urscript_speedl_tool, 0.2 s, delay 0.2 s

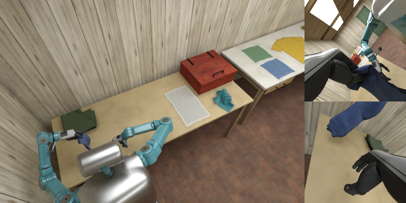R -320 1394 655, 0 100 -8, -97 2 25, 50, tips 15 14 124, 21 79 126, 4 80 126. L -532 1116 589, 38 88 29, -85 45 -28, 1, tips 15 -36 125, 21 -53 126, 5 -51 126. Base. Camera 2299, -3 78 62, 100 4 0

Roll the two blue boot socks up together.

speedl(in_tool([0.000, 0.000, 0.000, -0.02, 0.02, 0.00]), a=5) # right
rq_move(122) # right
set_thumb([0.000, 0.000, 0.000]) # right
set_index([0.000, 0.000, 0.000]) # right
set_middle([0.000, 0.000, 0.000]) # right
speedl(in_tool([0.002, -0.003, 0.000, 0.02, -0.01, -0.01]), a=5) # left
rq_move(255) # left
set_thumb([0.000, 0.000, 0.000]) # left
set_index([0.000, 0.000, 0.000]) # left
set_middle([0.000, 0.000, 0.000]) # left
set_base([0.000, 0.000, 0.00])
